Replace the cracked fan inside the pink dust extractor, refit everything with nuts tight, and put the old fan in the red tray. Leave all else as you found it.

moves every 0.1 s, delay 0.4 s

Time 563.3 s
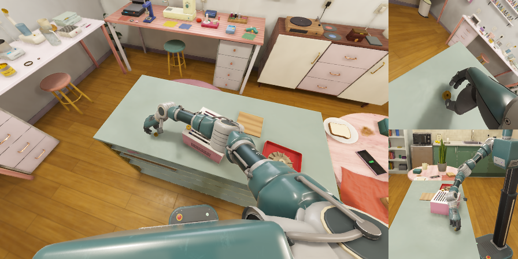C558 R442674358500600500400500509035t515522624i524572625m506572625r490541566l479539559e526599309 E495558

R501511498t500504500i500496500m500495500e493499499
R500510498i500496500m500495500e493497501
R500507499t500503500i500496500m500495500
R500504499t500503500i500496500m500495500
Rt500503500i500496500m500495500
Rt500503500i500496500m500495500
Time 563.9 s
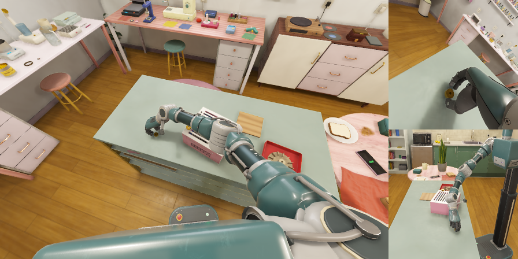C558 R443678358500600500400500509027t515525624i524569625m506567625r490541566l479539559e524599309 E495558

Rt500499500i500496500m500500499
Ri500496500
Rt500499500
Rt501506499i499499499m500496499
R500498499t501507499r500500498l500500498
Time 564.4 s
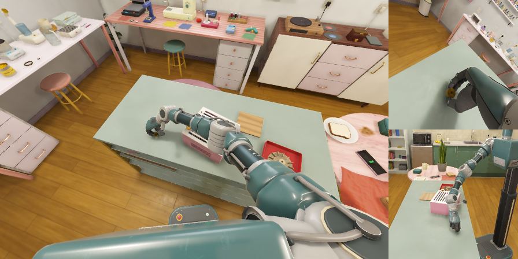C558 R443679358500600500400500509021t515527624i524563625m506562626r490541566l479539559e523599308 E495558

R500494499m500497500r500500497
R500488499t500505499i500499500r500500497l500500497
R502481499500498500500r500500497
R504476500500497500500r500501498l500501498e513489510
R507474501500495500500e514487511
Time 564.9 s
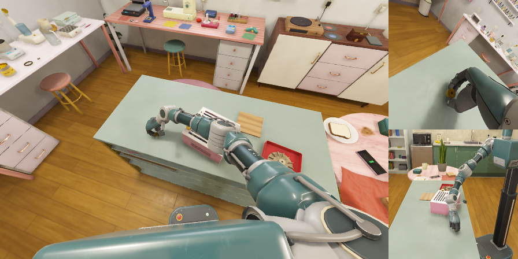C558 R443679358500600500400500509020t515527624i523562625m506562625r490541565l479539558e524599308 E495558

R510475502500494500500
R513477503500493500500
R517478504500492500500m500496498r500500499
R521479506500491500500t499505499i500498499l500500499
R524480506500491499500
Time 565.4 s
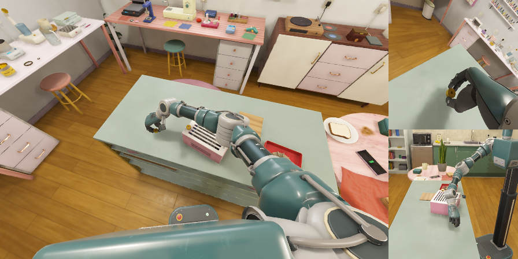C558 R445668359500600500400500503020t516527624i524562625m506563626r490541561l478540555e530595312 E495558

R528480508500492499500r500501499
R531481509500492500500
R535483510500492500500
R538484510500492500500e519489504
R544483513500492500500e521487504
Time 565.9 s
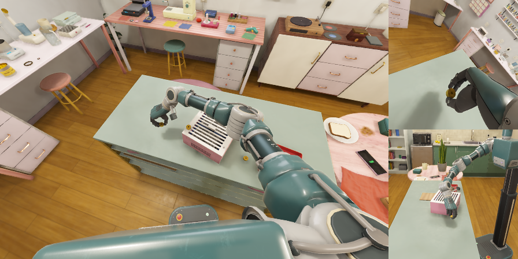C558 R458656362500600500401500487020t515527624i524562625m506562625r490541560l478541554e541590316 E495558

R550482515500491499500
R553482516500491499500
R553482516500492499500
R550485514500492500500
R544488512500492500500
